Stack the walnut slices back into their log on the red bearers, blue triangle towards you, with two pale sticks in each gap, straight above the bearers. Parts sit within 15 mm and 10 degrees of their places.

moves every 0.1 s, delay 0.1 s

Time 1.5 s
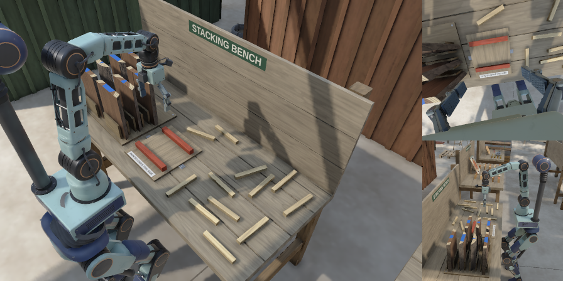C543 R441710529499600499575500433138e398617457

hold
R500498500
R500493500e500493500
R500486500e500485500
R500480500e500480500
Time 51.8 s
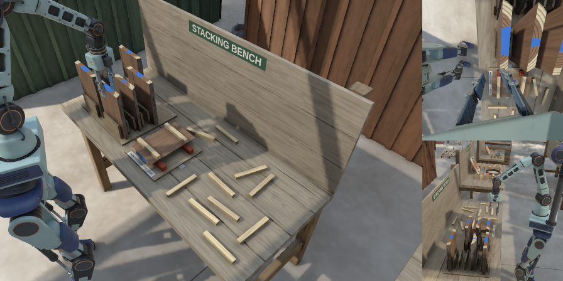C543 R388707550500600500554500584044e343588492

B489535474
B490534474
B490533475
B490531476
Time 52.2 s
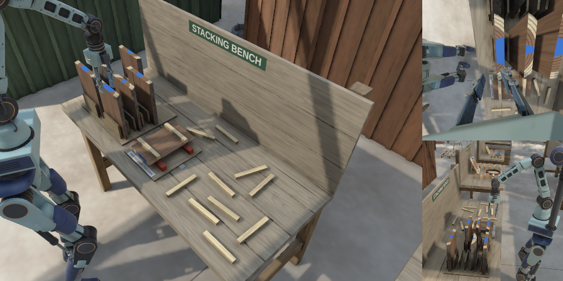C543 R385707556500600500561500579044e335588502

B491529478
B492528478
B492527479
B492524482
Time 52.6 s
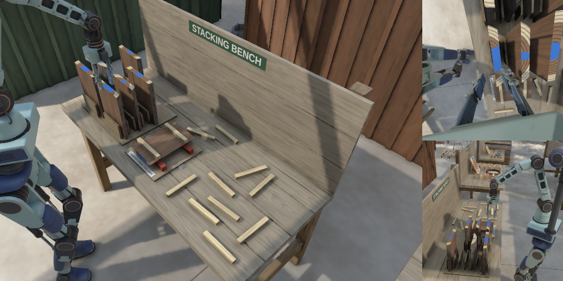C543 R383707562500600500567500575044e329588512

B492523483
B493521484
B494520485
B495518486
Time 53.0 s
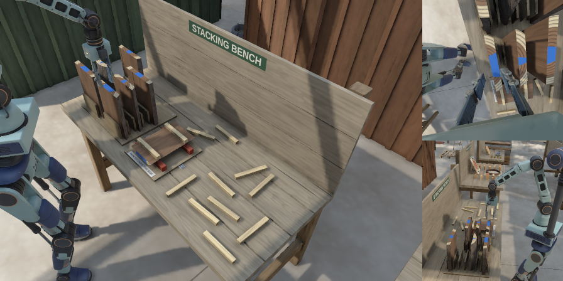C543 R381707567500600500570500571044e325588520

B495515488
B496513489
B496512491
B497510493
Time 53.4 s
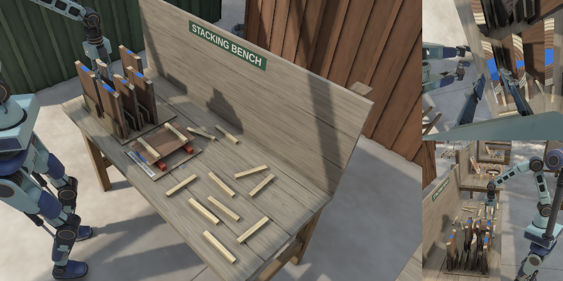C543 R380707570500600500573500568044e323588525

B497508494
B498505496
B499503497
hold
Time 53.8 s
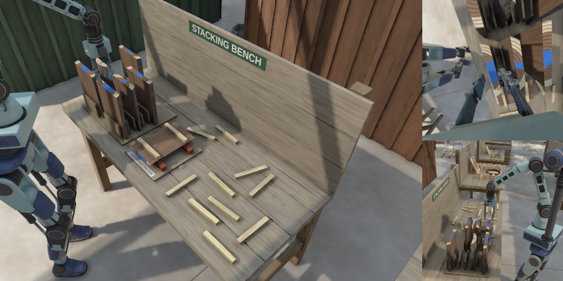C543 R380707572500600500574500567044e321588528

hold
hold
R501511498
R501522496
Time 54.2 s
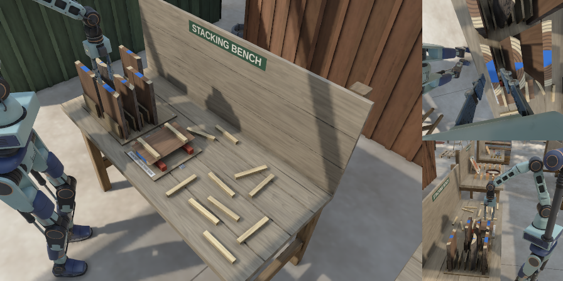C543 R380707572500600500575500567044e321588528

R501527497
R501525499
R500521500
R499516500
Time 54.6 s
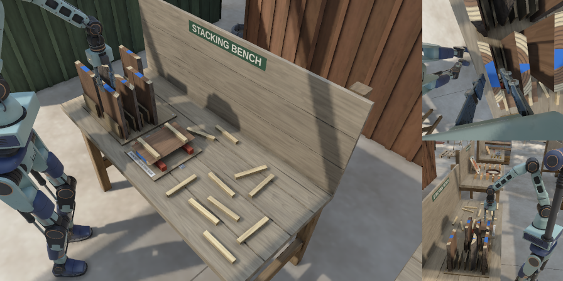C543 R381717571500600500575500567044e326591531

R500509500
hold
hold
hold
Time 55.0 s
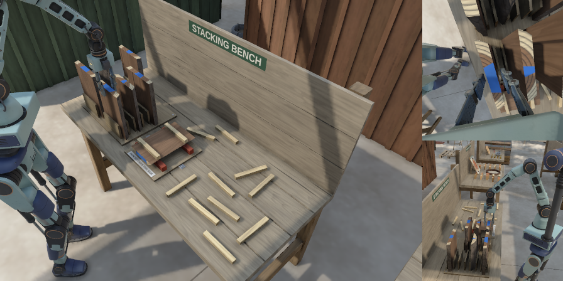C543 R381722571500600500575500567044e328592533

hold
R500500500500500500460
R500500500500500500460
R500500500500500500460
R500500500500500500463
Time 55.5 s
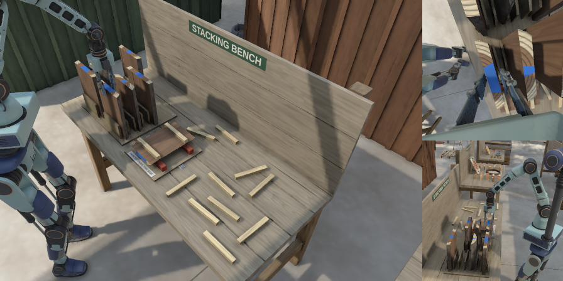C543 R381722571500600500575500567031e328592533

hold
hold
R500497500
R500485500
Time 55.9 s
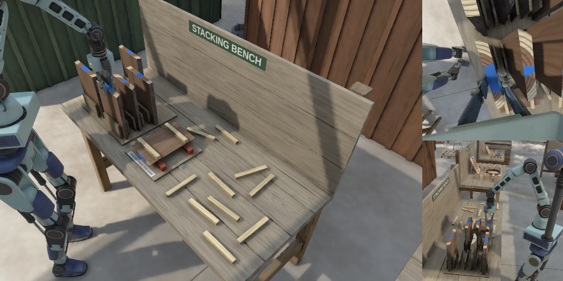C543 R381722571500600500575500567023e328592533

R500470500
R500456500
R500448499
R500447500
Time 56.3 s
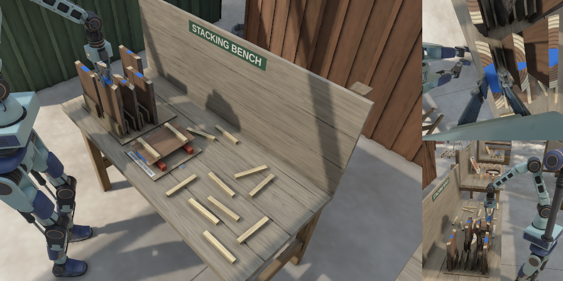C543 R380708571499600500575501567023e324589529

R500453498
R504469491500507500500
R508484481499515501500
R512495472498524503500
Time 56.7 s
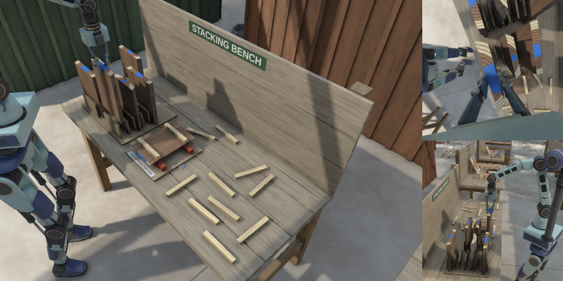C543 R382692568499600499579501561023e317586522

R514498466498530505500
R516499465498533505500
R517500467498534505500
R517499470499535505500
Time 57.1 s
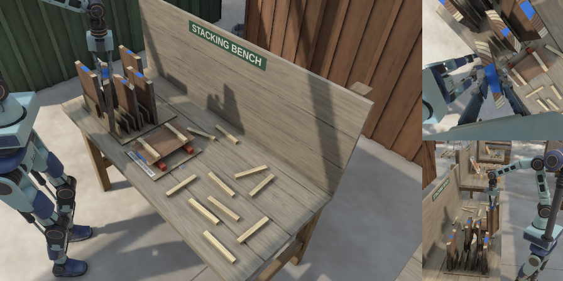C543 R388692554491600499598509519023e320586521

R518499471500534506500e515505504
R519499472500534505500
R518499474500534505500
R518499475501534505500
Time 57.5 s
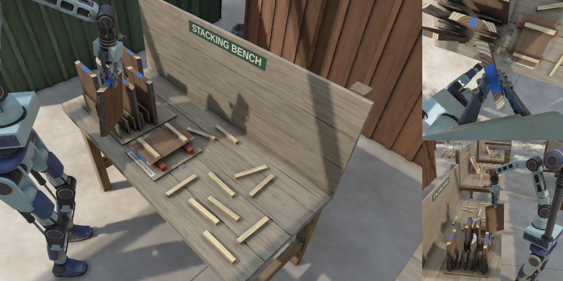C543 R396692541483598507592518466023e327588522

R520499476503534505500
R522500479503533504500
R524501482504534504500
R526503486505534503500
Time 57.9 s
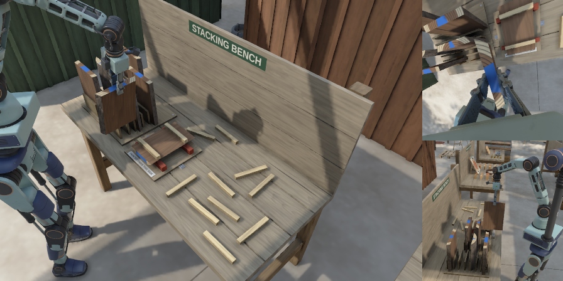C543 R406693531483596521561527425023e335591520

R528504489505534503500
R529505495505533502500
R530507500506533501500e513508502
R531508505506534500500
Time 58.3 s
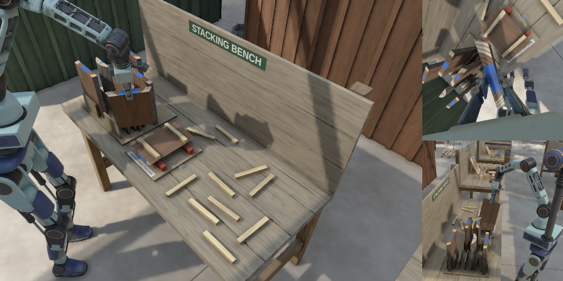C543 R419696528495594535515535407023e342595519

R530509508506534500500
R531510512507534499500
R531511513507533499500
R531511514506532498500
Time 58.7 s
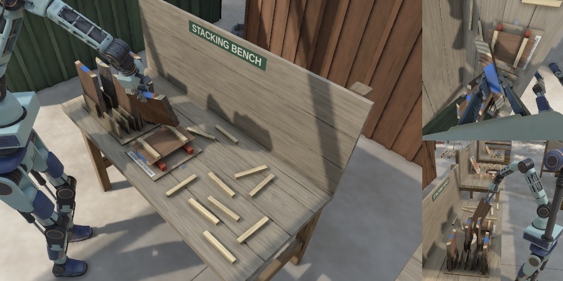C543 R433701532517590540467543416023e345597521

R531511514505530497500
R524509511504523497500
R516506507503514498500e506507510
R508502503502507499500
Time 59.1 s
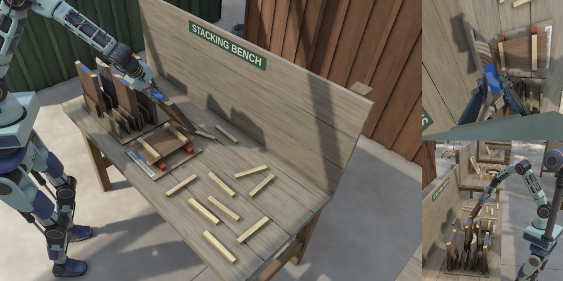C543 R445707537535588533438548438023e346599526

R502499501
hold
R499497500502499498500
hold
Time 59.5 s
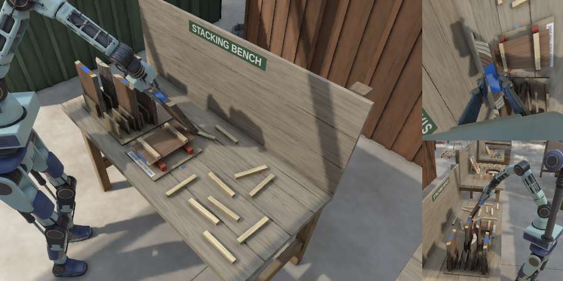C543 R446708537536587532435548441023e347601529

hold
hold
R499497500502500498500
R499502499
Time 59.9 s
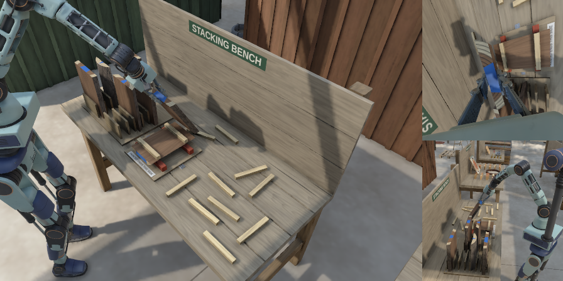C543 R446708537536587533436549441023e347600528

R498511497503500498500
R496518495504500497500
R494518491505500495500
R490516489505500494500
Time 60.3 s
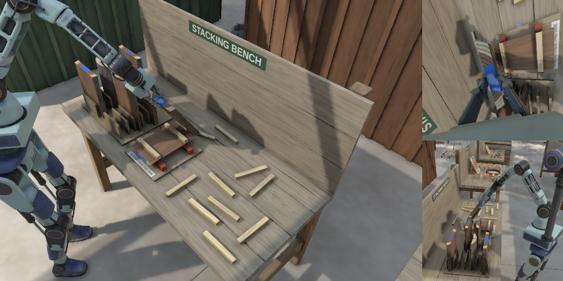C543 R445715536540584537438554443023e349601526

R486514487506500494500
R482515485507500494500
R480517483508499492500
R478522481510499491500e518512483
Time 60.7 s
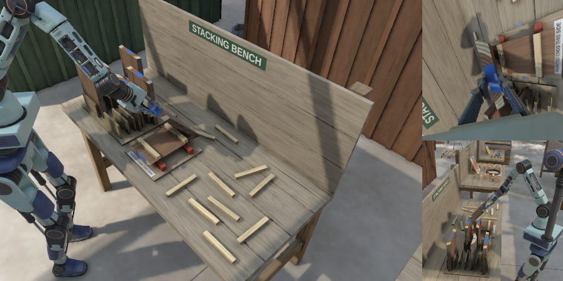C543 R439722530549575544444566449023e352601517

R478526481511499490500e527522483
R479529482511500489500
R480533483512500488500
R483533485511499489500
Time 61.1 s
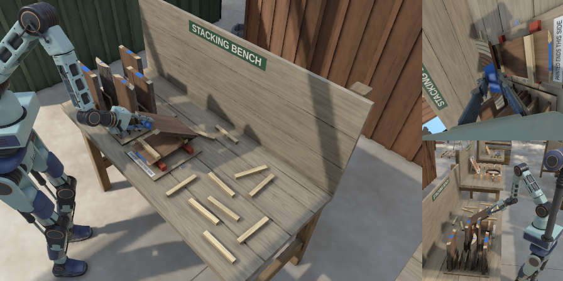C543 R430734521562555556459583463023e364611507

R486532487511499490500
R487532490511500489500
R489532491511500488500
R491532492511500488500
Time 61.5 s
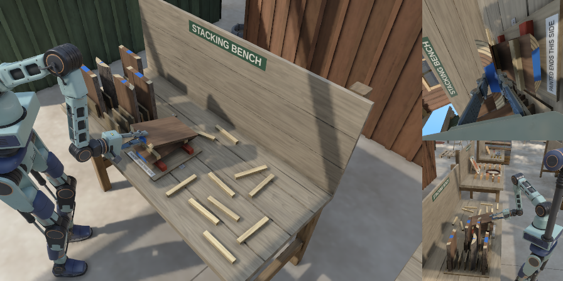C543 R424749516571530564477595480023e380638492

R493529494510500489500
R494525496508500491500
R496519498506500494500e495539477
R498515499504500496500
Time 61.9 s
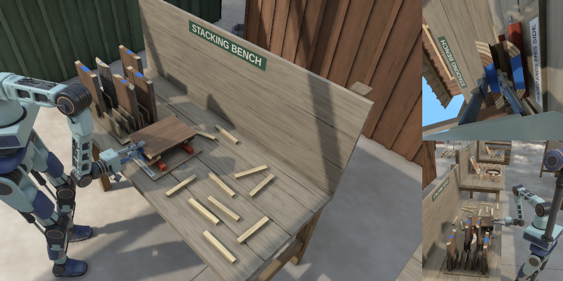C543 R421761514573507567495600495023e384668478

R499510499503500498500e493519483
R499507499501501499500e494510486
hold
hold
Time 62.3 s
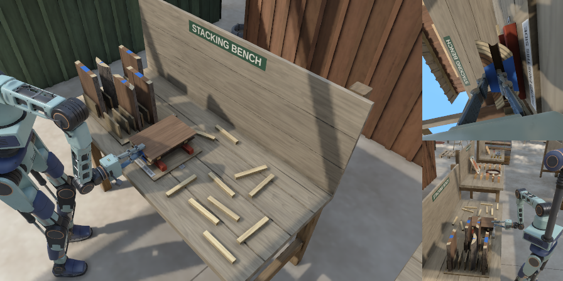C543 R421764513574500568500600500023e381677470

hold
R499504499500500500510
R499504499500500500508
hold
hold
